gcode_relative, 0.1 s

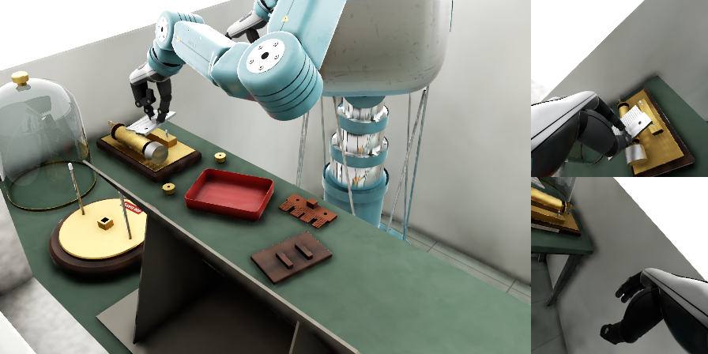R 323 -89 95, 0 0 -100, 100 0 0, 55, tips 15 12 124, 21 82 126, 4 82 125. L 410 276 121, -1 0 -100, -96 29 1, 2, tips 16 -34 123, 16 -57 125, 7 -45 62. Base. Camera -24 1140 617, 19 -80 -57, -98 -22 -1

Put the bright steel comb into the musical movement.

T1 G91 G1 X0.0 Y0.0 Z0.0 A0.0 B0.0 C0.0 S55.2
T2 G91 G1 X5.4 Y-10.6 Z-2.5 A0.2 B0.3 C11.3 S0.0
